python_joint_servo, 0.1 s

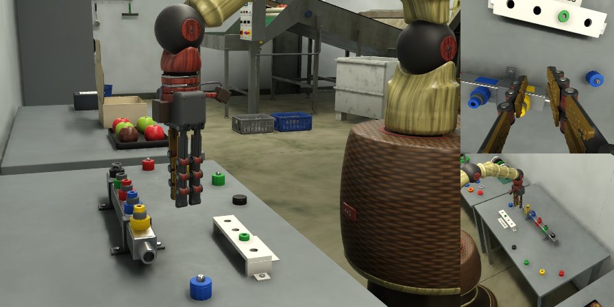R joints -18 7 69 48 0 56 1, 628 194 947, 0 0 -100, -30 95 0, 32. Torso joints 251. Camera 788 1126 1242, -25 -94 -23, -97 26 0
arm.servo_j([-0.313, 0.118, 1.198, 0.834, -0.001, 0.984, 0.009])
arm.gripper.move(0.032)
torso.move(0.251)

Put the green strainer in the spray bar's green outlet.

arm.servo_j([-0.355, -0.014, 1.265, 0.956, 0.004, 0.938, 0.005])
